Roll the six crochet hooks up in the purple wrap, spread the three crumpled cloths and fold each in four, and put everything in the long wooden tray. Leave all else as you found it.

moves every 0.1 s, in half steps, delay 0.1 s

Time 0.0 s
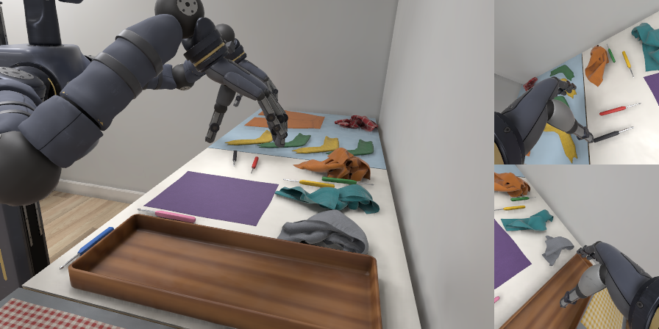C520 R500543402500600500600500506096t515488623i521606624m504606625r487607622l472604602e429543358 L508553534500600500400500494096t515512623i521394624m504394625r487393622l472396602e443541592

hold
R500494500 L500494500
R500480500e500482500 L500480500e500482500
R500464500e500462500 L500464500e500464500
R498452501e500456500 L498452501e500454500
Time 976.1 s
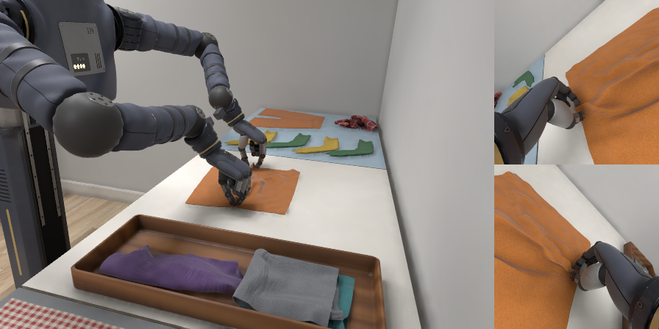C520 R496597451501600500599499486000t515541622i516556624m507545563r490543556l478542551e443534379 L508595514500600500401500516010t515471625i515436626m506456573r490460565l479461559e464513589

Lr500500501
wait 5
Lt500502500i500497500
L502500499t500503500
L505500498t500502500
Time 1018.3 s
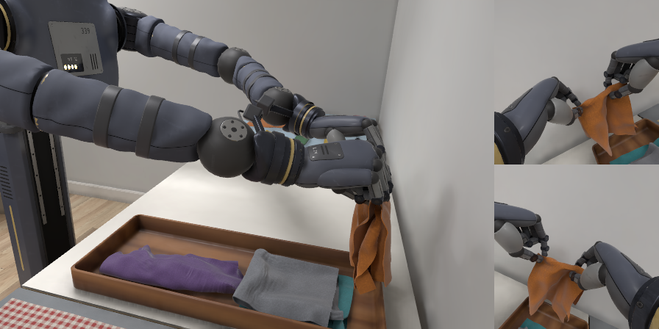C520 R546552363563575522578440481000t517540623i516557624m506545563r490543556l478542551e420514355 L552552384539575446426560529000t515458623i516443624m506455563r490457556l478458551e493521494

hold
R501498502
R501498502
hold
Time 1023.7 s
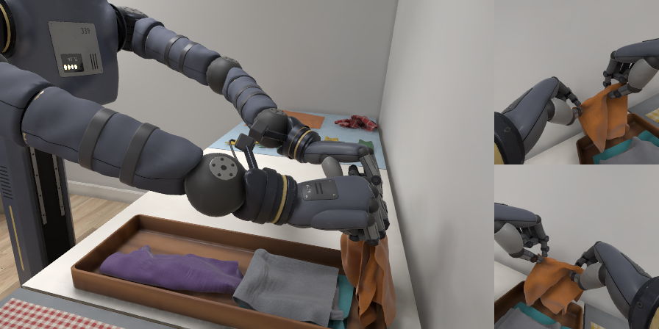C520 R543562355562575523579441481000t517540623i516557624m506545563r490543556l478542551e420516356 L549562376538576447425559530000t515458623i516443624m506455563r490457556l478458551e487527484

R497476503495498504500 L496476502501504497500e511482510
R497468503493496505500 L495472504503504497500e514476511
R497472503492496506500 L495474504503504497500
R497474503490496507500 L496476502505504496500
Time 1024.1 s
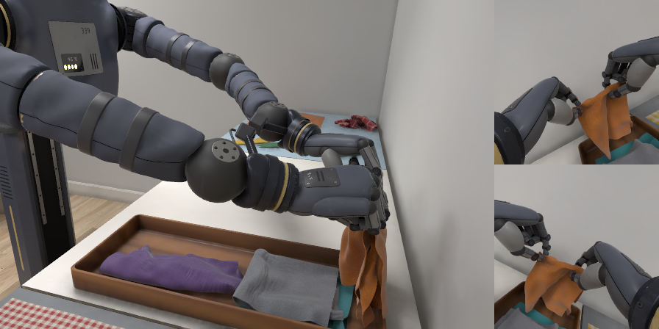C520 R542556355558579520581443486000t517540623i516557624m506545563r490543556l478542551e420508355 L548556376538575447427560533000t515458623i516443624m506455563r490457556l478458551e490523486

R497480503489498509500 L498480501505504496500
R499480503486498508500 L498480501507504495500
R498480505484498507500 L497482503508504494500
R498480505482498508500 L495482504510504493500
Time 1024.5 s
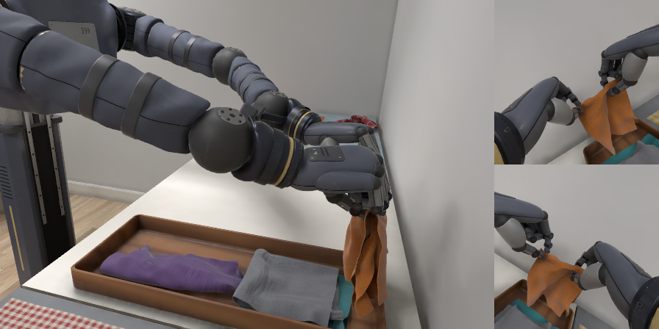C520 R542553355554583514584447492000t517540623i516557624m506545563r490543556l478542551e422498356 L548553376539576449430561537000t515458623i516443624m506455563r490457556l478458551e491519488

R498484505482498508500 L497484503508502494500
R499490503489500505500 L499490503505500496500
hold
hold
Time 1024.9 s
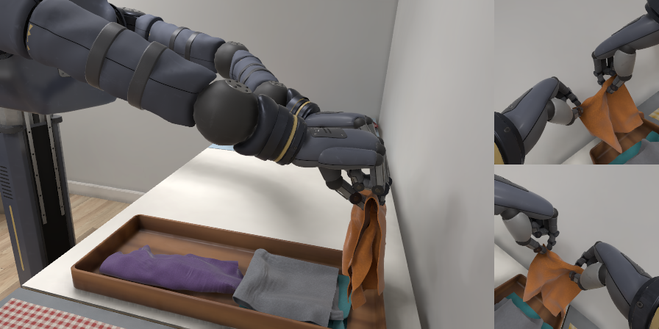C520 R541550356550586506587450498000t517540623i516557624m506545563r490543556l478542551e423492357 L547550377542577452433562541000t515458623i516443624m506455563r490457556l478458551e492517488

hold
hold
hold
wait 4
R513504514499500498500 L513504514
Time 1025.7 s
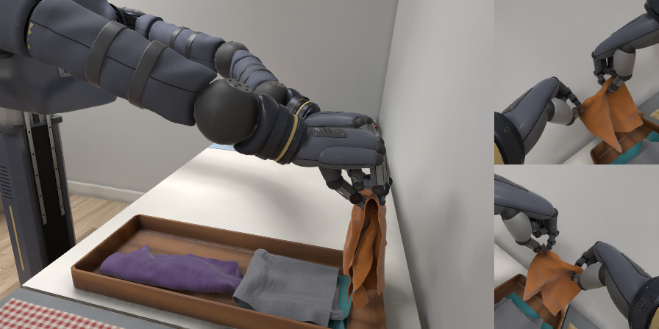C520 R541550356550586506587450498000t517540623i516557624m506545563r490543556l478542551e423492357 L548550377542577452433562541000t515458623i516443624m506455563r490457556l478458551e492517488

R525510526 L526510526
R526516526499500498500 L526516526
R519518518 L517518519
R507520506 L508520508
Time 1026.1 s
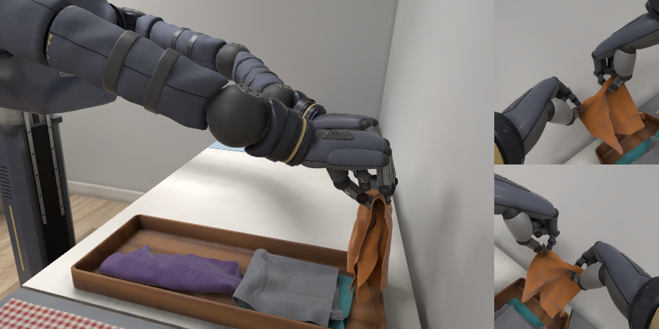C520 R546553361551586505586449498000t517540623i516557624m506545563r490543556l478542551e427497360 L552553382542577452433562541000t515458623i516443624m506455563r490457556l478458551e493519491

R498522501 L500522500
R497524499 L495524498501500502500e497508493
R495526498 L496526500502500504500e498502495
R493522499 L495524498502500504500
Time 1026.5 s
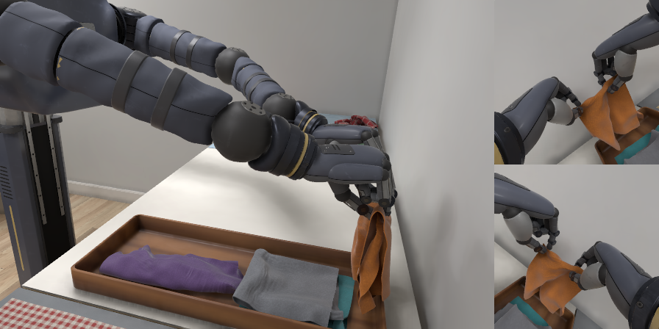C520 R546558361551586506586449498000t517540623i516557624m506545563r490543556l478542551e426502360 L552558382541578452432561541000t515458623i516443624m506455563r490457556l478458551e492521490

R489520496 L489520496502500504500
R484518494502498504500 L482518495502502504500
R479518492502498505500 L480516494502502504500
R478516494502500505500 L478516494502502505500
